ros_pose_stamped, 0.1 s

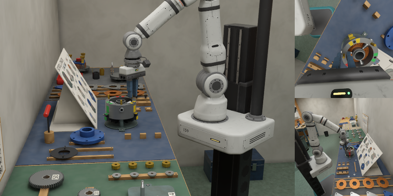R 353 -190 124, 0 0 -100, 100 4 0, 18. Base. Camera 1477 1013 611, -68 -67 -29, -71 71 1
pose: {position: {x: 0.3525, y: -0.1899, z: 0.1237}, orientation: {x: -0.694, y: -0.720, z: -0.002, w: 0.000}}
gripper: {position: 0.0183}
base: {forward: 0.0000, left: 0.0000, turn_left: 0.000}

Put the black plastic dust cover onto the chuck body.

pose: {position: {x: 0.3526, y: -0.1899, z: 0.1265}, orientation: {x: -0.694, y: -0.720, z: -0.002, w: 0.000}}
base: {forward: -0.0001, left: 0.0000, turn_left: 0.000}
